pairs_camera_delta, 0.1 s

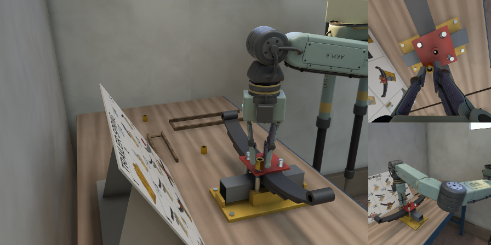R 169 75 781, 3 92 38, 99 2 -12, 17. Base. Camera 515, -3 -92 -39

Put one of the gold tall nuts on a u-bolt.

position x=-1 y=-2 z=-1 rotation rx=+0.8 ry=+24.2 rz=+9.4 grip=-8 | base forward=+0 left=+0 turn_left=+0.0
